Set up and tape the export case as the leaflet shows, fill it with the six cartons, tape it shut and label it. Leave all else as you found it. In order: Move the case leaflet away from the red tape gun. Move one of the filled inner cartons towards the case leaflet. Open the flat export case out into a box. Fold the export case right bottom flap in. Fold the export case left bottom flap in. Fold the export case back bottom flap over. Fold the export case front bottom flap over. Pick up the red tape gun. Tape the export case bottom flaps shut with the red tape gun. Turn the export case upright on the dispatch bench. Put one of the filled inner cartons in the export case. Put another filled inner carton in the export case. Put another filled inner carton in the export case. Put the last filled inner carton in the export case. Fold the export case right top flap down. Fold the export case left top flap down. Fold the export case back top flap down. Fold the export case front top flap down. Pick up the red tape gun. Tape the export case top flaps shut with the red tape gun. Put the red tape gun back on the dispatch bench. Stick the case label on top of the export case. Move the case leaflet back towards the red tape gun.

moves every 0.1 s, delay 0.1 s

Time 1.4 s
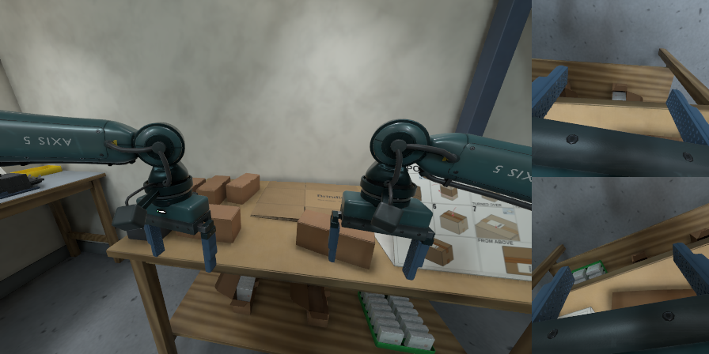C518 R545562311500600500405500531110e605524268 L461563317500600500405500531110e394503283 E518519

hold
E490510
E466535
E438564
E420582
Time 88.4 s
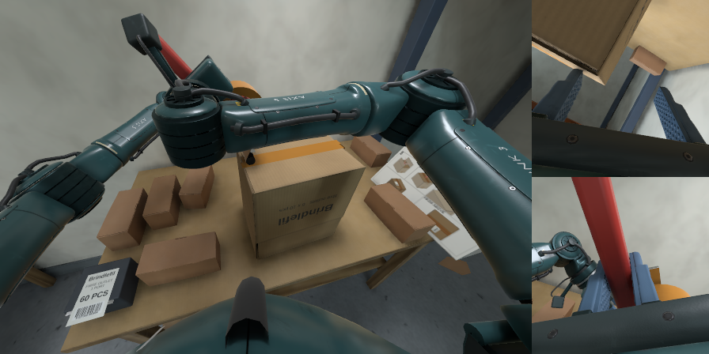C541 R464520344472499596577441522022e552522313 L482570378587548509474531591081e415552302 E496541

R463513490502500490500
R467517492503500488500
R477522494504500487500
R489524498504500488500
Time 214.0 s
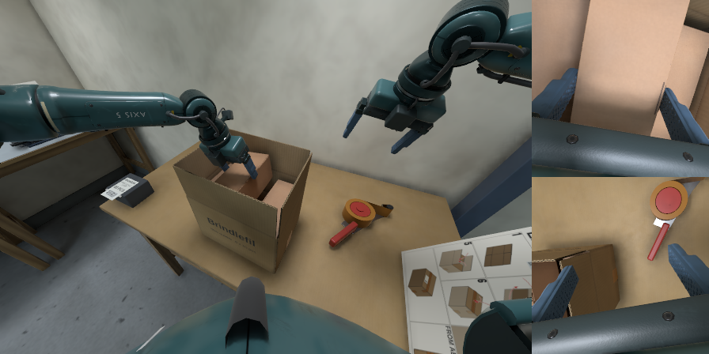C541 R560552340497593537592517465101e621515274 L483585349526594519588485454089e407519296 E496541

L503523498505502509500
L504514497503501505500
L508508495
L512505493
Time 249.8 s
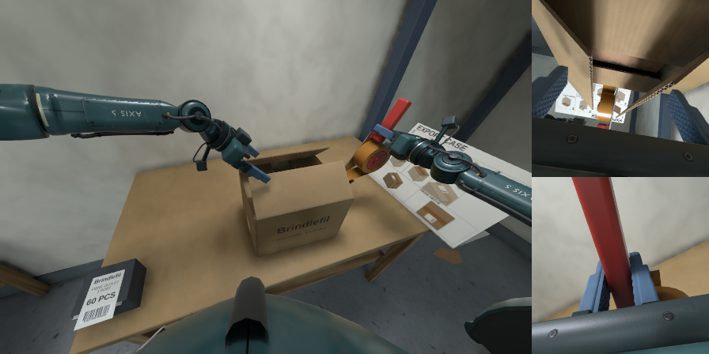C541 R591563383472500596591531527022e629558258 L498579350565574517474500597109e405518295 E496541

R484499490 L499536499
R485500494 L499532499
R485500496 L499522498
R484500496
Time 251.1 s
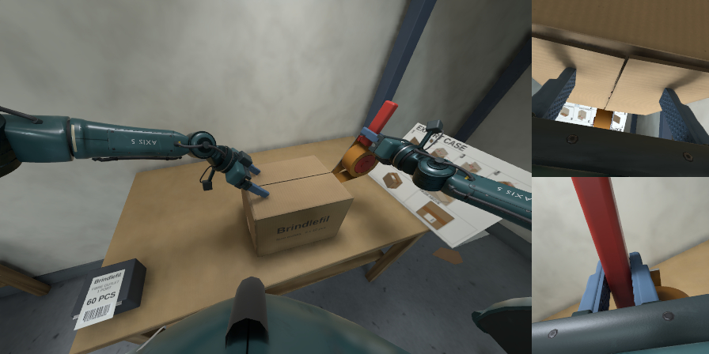C541 R578563378474500597593529524022e629554259 L498594350565574518474499597094e406526297 E496541

R491482498500499501500
R492477498500499501500 L499505499
R492477499
R491477499500500501500
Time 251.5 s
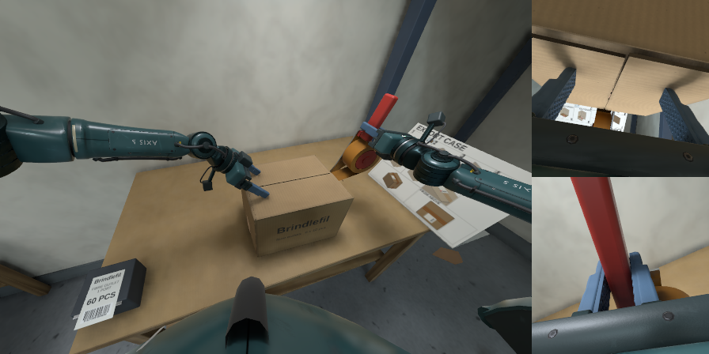C541 R576556377474500597594524525022e630550260 L498594350565574518474500597094e406526297 E496541

R491475499500500500500
R492472498500499498500
R491470498501499496500
R484478497502500493500
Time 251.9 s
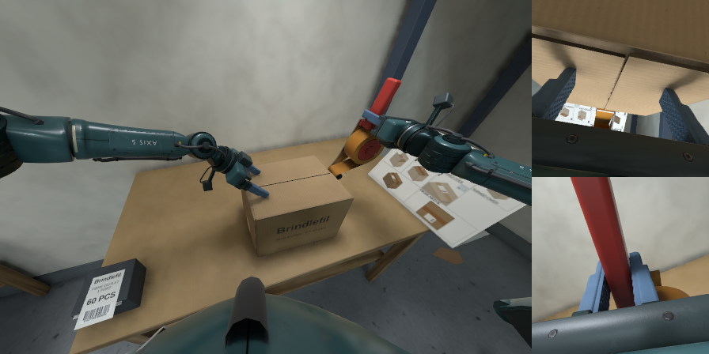C541 R574547377474500597595520525022e630547261 L498594350565574518474500597094e406526297 E496541

R476490495503500491500
R472500494503500491500
R474506494503500492500
R483506496502499495500
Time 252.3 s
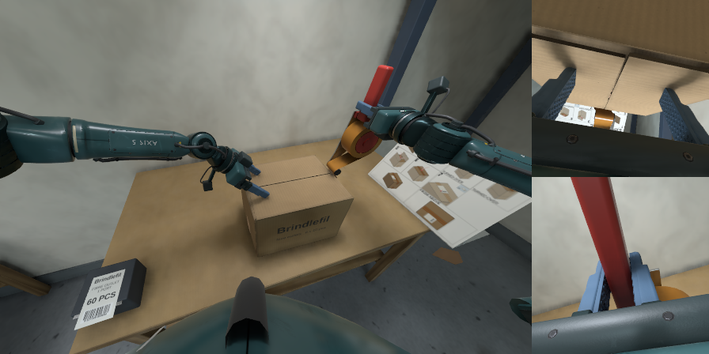C541 R565542374475500597596508525022e629546264 L498594350565574518474500597094e406526297 E496541

hold
hold
hold
hold
R498505500499500499500
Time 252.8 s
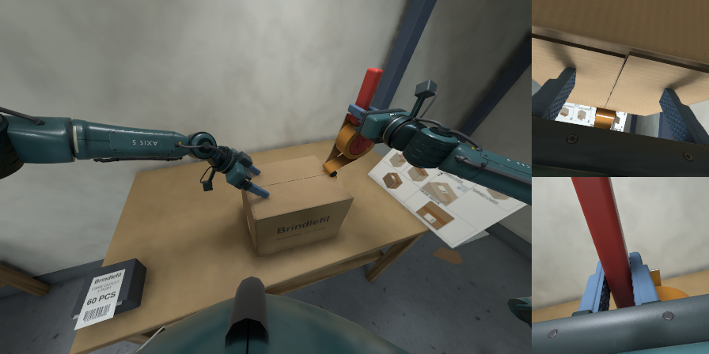C541 R561542373474499597596504526022e628548266 L498594350565574517474500597094e406526298 E496541

R489504497500500496500
R478504494501500494500
R471504493501500493500
R470504493501500493500 L499502499
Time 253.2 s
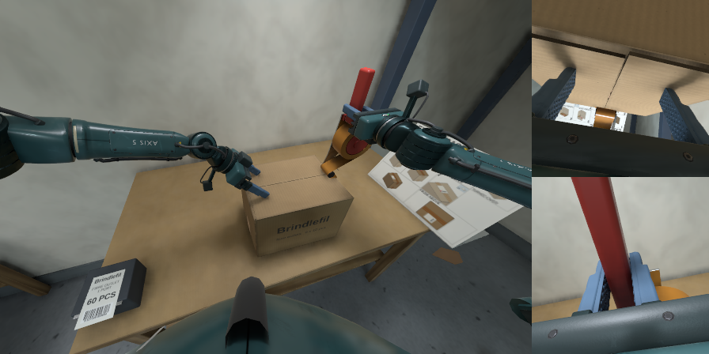C541 R555542371474499597597498526022e627548268 L498594350565574517474500597094e406526298 E496541

R471504493500500493500 L498491498
R471504492500500494500 L493478497
R470504492501499494500e488502519 L480470495
R471505492501499495500 L465472491
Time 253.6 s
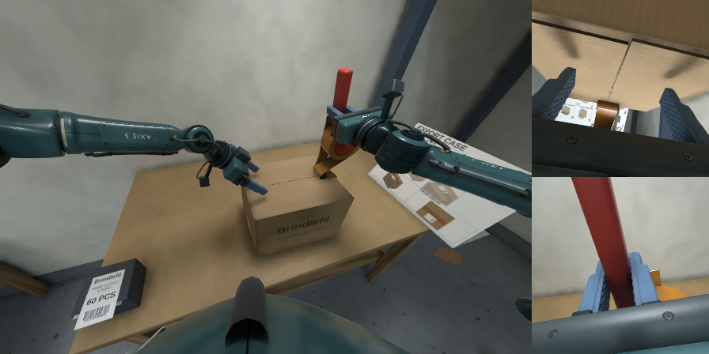C541 R542541367474499597596487525022e622550278 L494587349565574517474500597094e402522294 E496541

R471505492500500496500 L456474488
R470505492500500497500 L452475486
R470505492500499497500 L450476484
R471505493500499497500 L449478482
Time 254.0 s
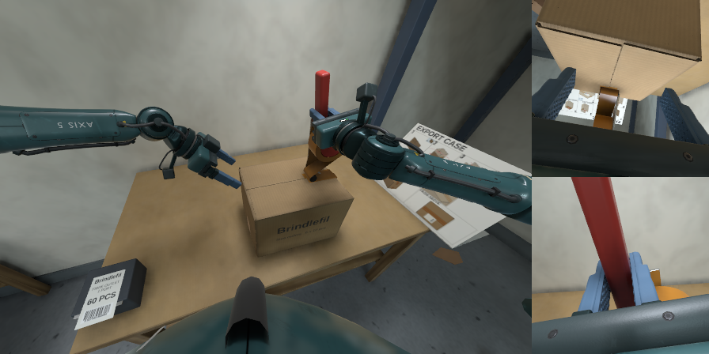C541 R531541364474499597595481525022e617552284 L477578344565574517474500597094e391520285 E496541

R470505493500500496500 L446480478
R470505492500500496500 L444483475
R468506492500500496500 L442484474500500500500
R468506492500500496500 L443484474
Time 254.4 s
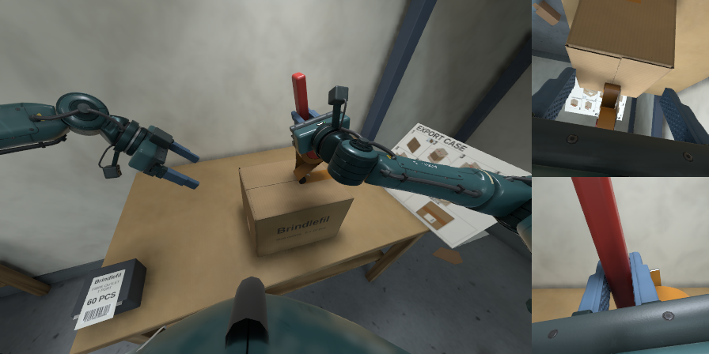C541 R519542361474499597594475525022e608554293 L454569335565574518474500597094e376522266 E496541

R467507492500500495500 L442483474
R467507492500500495500 L447485476
R467507492500500495500 L466491485
R466507492500499496500 L487497494
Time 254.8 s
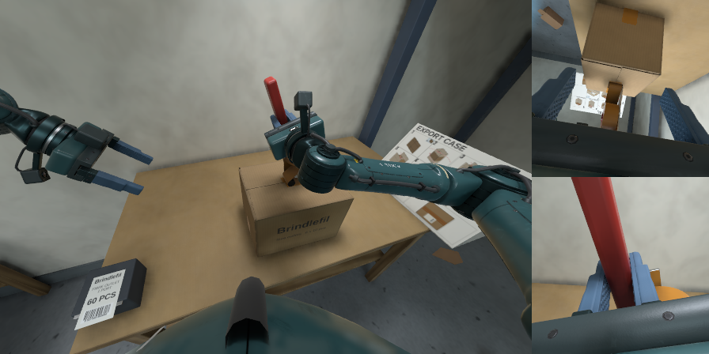C541 R506542357475499597591466524022e596555302 L431563324565574518474500596094e367528247 E496541

R466508493501499496500
R466508493501500496500e464500514
R466508492500500496500
R465507491499500496500
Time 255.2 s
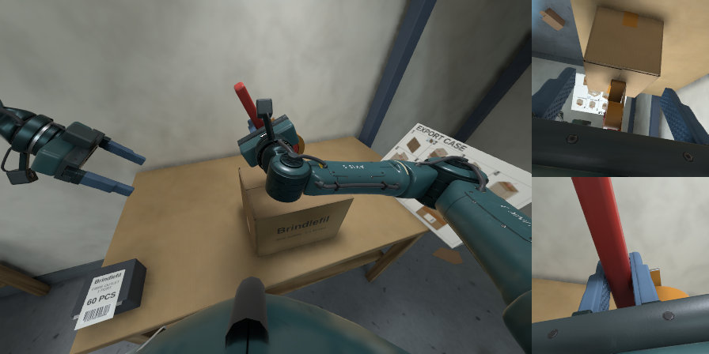C541 R492543354475498597588458522022e582555309 L430562324565574517474500597094e367529244 E496541

R466508492500500496500
R467508492501499495500
R467508492500499495500
R467508492500500495500
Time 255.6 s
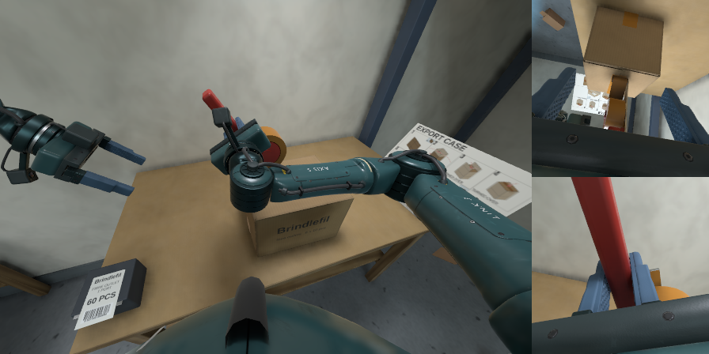C541 R478545350474499597584450522022e568554313 L430562324565574517474500597094e367529244 E496541

R466509492501500495500
R466509492501500495500
R467509492500500495500
R467509492500499495500
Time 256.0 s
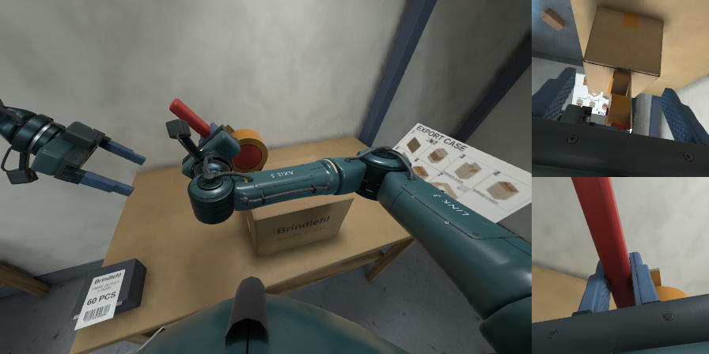C541 R464547346475499597578441520022e553553314 L430562324565574517474500597094e367529244 E496541

R464512491502499492500
R462515490502500490500
R470522492502500489500
R480525495503500488500
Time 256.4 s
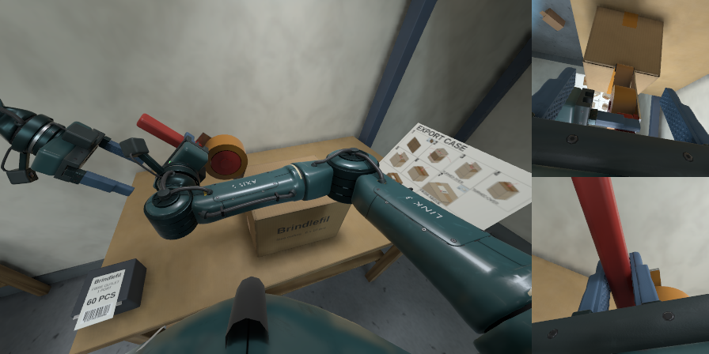C541 R449554342474500597569430518022e535552310 L430562324565574517474500597094e367529244 E496541

R494524499504500489500
R502519500503499490500
R504511501501500493500
R504504502501501495500
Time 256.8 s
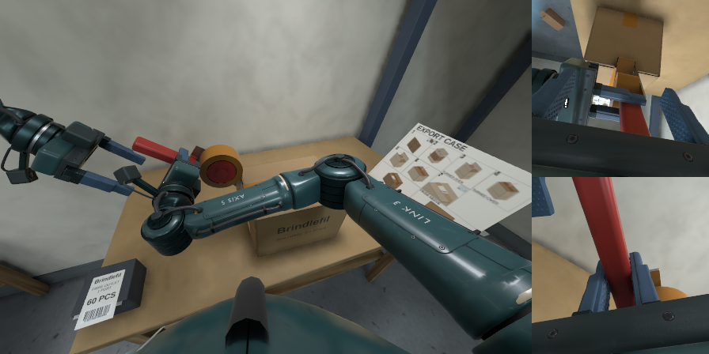C541 R447561341473500596561423517022e534554310 L430562324565574517474500597094e367529244 E496541

hold
hold
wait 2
R503509502
R503518502502501495500
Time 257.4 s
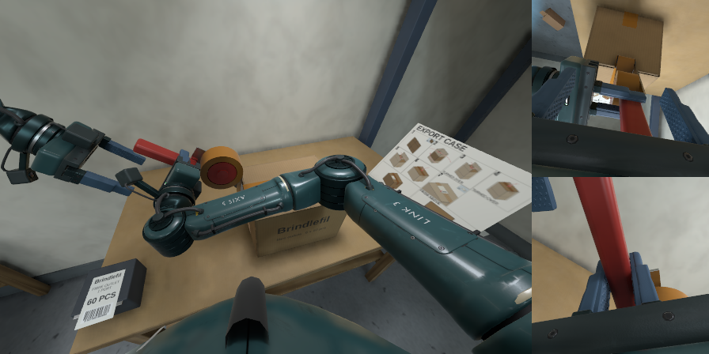C541 R447562341473500596561423517022e534554310 L430562324565574517474500597094e367529244 E496541

R502523502502501494500
R503520502501501495500
R511506504500501501500
R520491507498501508500
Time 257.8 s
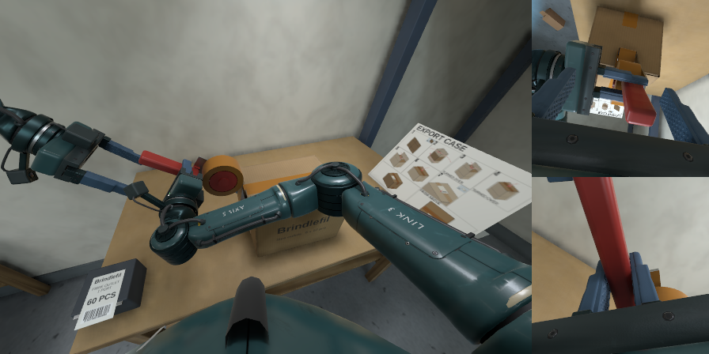C541 R447571341473500596561422517022e535559309 L430562324565574517474500597094e367529244 E496541

R525483508497502512500
R524482507497502511500
R516488505499501505500
hold
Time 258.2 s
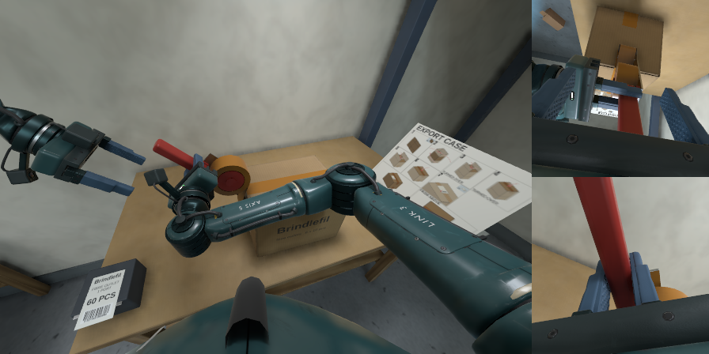C541 R454565343473500596574436521022e541559310 L430562324565574517474500597094e367529244 E496541

hold
hold
R494483500500501503500
R488467498498501509500
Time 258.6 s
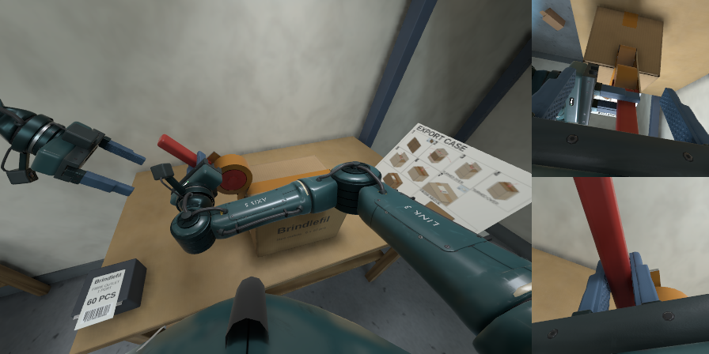C541 R455564343473500596576439521022e543559311 L430562324565574517474500597094e367529244 E496541

R491454497498500510500
R504451500499500506500
R512447503499500505500
R512451503499500505500
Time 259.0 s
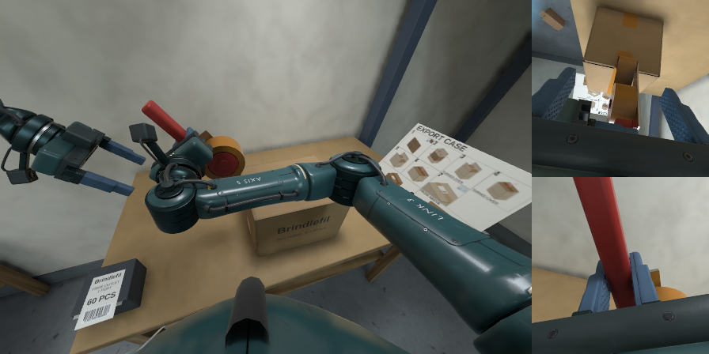C541 R454545343474500597583449522022e540554311 L430562324565574517474500597094e367529244 E496541

R507469502500500503500
R502487500
R500498500
hold
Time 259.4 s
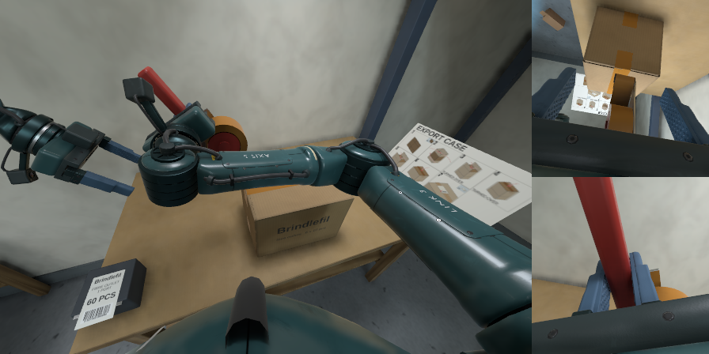C541 R456534344474500597585453523022e542548313 L430562324565574517474500597094e367529244 E496541

hold
hold
R500500500
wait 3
B500499501
B500497502
B500494505
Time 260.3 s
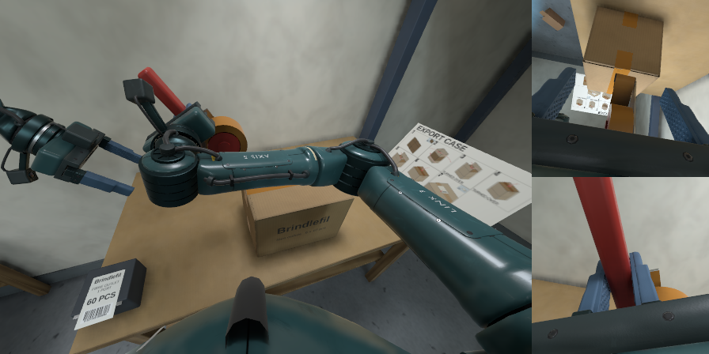C541 R456535344474500597585453523022e542548313 L430562324565574517474500597094e367529244 E496541

B500491508
B500489511
B500486513
B500483516
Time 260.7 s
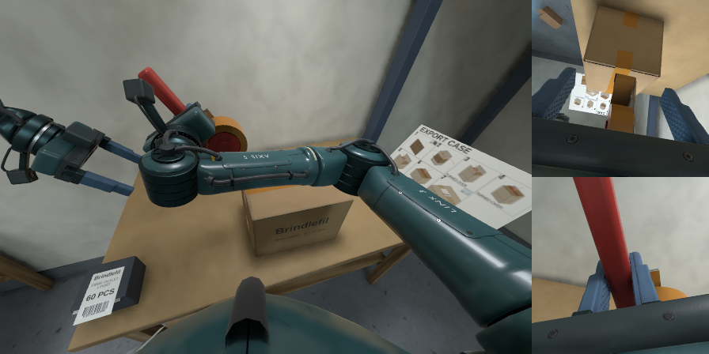C541 R456535344474500597585453523022e542548312 L430562324565574517474500597094e366529245 E496541

B500480518
B500477521
B500475523
B500473525
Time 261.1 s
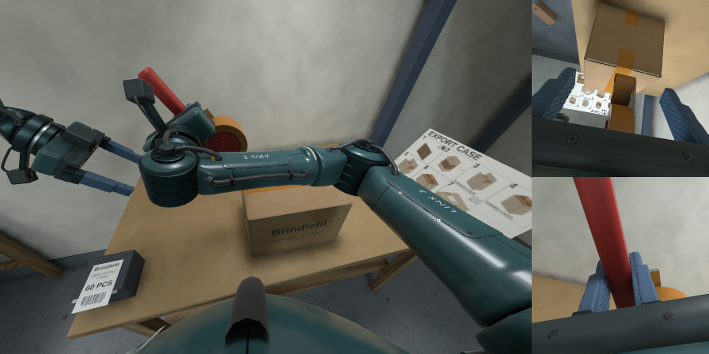C541 R456535344474500597585453523022e541548312 L430562324565574517474500597094e366529245 E496541

B500471527
B500468529
B500467531
B500465533
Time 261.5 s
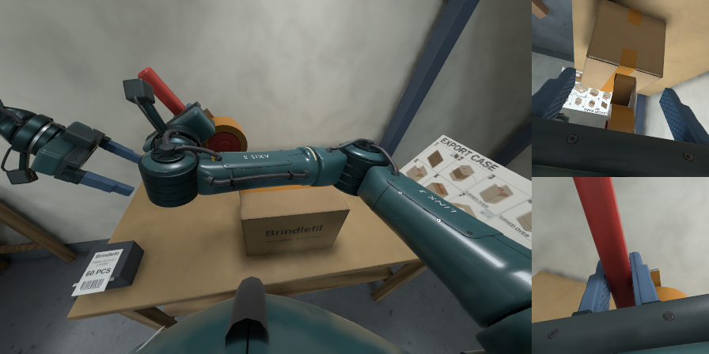C541 R456535344474500597585453523022e541548312 L430562324565574517474500597094e365529246 E496541

B500463534
B500462534
R501500500500500499500 B500461535
B501461537
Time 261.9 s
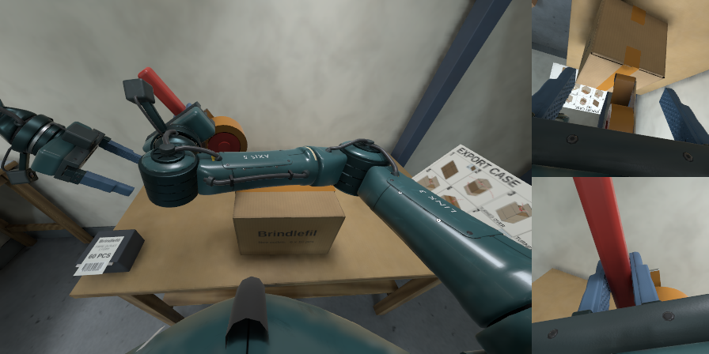C541 R456535344474500597585453523022e541548312 L430562324565574517474500597094e365529246 E496541

B501460538
B501459537
B500458538
B500459538
